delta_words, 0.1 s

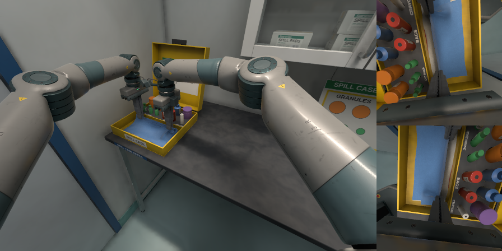R -86 424 568, 0 100 0, 49 0 87, 2. L -246 424 659, 0 100 0, -50 0 -87, 2. Base. Head -2 36. Camera 479, 0 59 81, 100 0 0

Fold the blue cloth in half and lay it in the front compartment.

R left 4 up 23 near 8 tipaway 0 close 2 L left 5 up 22 near 7 close 2 B500500500
